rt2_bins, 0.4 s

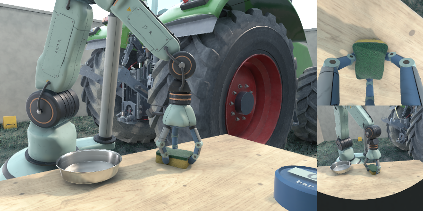R 280 247 20, 0 0 -100, 4 100 0, 62, tips 0 -39 147, 33 19 147, -35 19 147. Camera 751 -188 252, -79 60 -14, 60 80 4

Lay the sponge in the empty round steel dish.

0 100 157 128 128 128 128 171 128 128 128 128 128 128 128 128 128
